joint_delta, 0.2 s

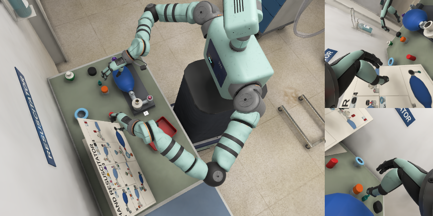R joints 50 50 -41 120 41 -83 81, 557 -134 148, 41 7 -91, 89 19 42, 55, tips 13 6 104, 20 73 105, 5 73 105. L joints 62 58 -42 104 85 -56 1, 584 127 192, 42 -9 -90, -41 87 -28, 35, tips 13 -16 105, 20 -63 105, 5 -63 105. Torso joints 236. Base. Camera 576 465 1156, -19 -34 -92, -95 30 8

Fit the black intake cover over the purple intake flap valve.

R497582495435513676355501t500499500i500500500m500500500 L502501500501501498502500t500500500i500500500m500500500 T499
